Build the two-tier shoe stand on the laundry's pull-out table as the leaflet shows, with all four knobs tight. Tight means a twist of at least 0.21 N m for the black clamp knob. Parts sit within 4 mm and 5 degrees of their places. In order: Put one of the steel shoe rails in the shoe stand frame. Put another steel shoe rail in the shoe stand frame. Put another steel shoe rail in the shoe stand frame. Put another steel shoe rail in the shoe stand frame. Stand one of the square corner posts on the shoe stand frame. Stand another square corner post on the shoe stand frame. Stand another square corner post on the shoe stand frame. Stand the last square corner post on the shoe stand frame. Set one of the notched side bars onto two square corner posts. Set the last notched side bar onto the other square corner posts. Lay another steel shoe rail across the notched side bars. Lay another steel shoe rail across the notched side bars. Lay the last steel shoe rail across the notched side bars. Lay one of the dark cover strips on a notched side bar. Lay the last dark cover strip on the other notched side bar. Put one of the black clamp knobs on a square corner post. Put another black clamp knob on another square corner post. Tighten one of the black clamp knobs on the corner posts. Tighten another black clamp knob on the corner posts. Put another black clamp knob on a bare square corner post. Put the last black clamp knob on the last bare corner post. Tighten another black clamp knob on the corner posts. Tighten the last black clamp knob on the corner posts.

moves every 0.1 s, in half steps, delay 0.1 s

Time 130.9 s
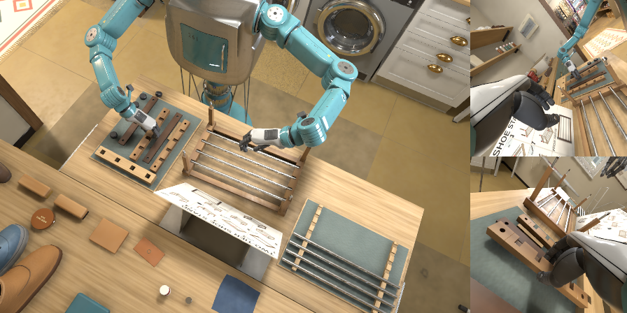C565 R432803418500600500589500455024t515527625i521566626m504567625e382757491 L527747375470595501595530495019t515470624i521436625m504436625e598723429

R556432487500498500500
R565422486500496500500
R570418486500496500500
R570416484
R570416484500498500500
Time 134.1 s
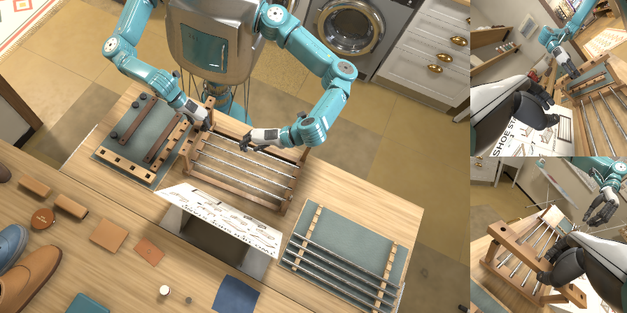C565 R481768407500600501592500461024t515527624i521566626m504567626e410740462 L527747375470595501595530495019t515470624i521436625m504436625e598723429

R498532499t500505499i500496499
R498520499t500502500i500499500m500499500
Rt500499500i500501500m500501500
Rt500499500i500501500m500502500
Rt500498500i500502500m500503500
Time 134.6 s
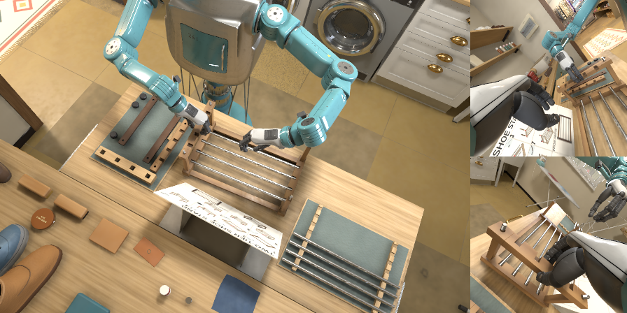C565 R481773407500600501592500461027t515525625i521567626m504568626e410743463 L527747375470595501595530495019t515470624i521436625m504436625e598723429

Rt500498500i500502500m500503500
Rt500496500i500506500m500504500
Ri500505500
Ri500503500
hold
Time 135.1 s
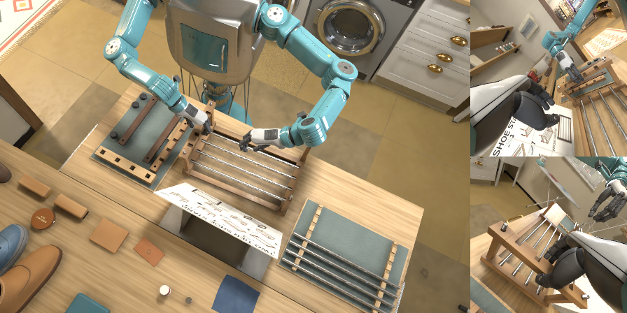C565 R481773407500600501592500461036t515521625i521573626m504573626e410743463 L527747375470595501595530495019t515470624i521436625m504436625e598723429

hold
Le502488501
hold
Le502480501
Le502476501
hold
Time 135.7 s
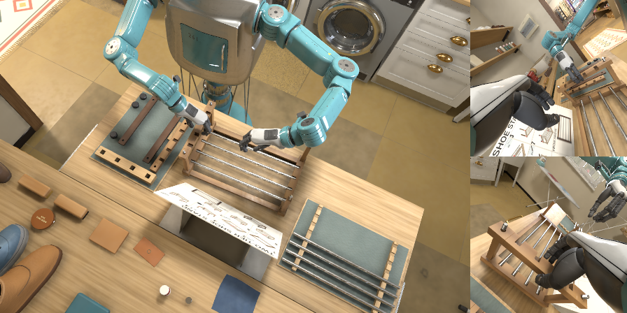C565 R481773407500600501592500461037t515521625i521573626m504573626e410743463 L527747374470595501595530495019t515470624i521436625m504436625e599719430

hold
hold
R500478500 L482500508501488498500t500504500i500497500m500497500
R497458503501500498500 L464500516501476496500t500509500i500492500m500492500
R473456509499506497500 L448500525500466496500e520490520
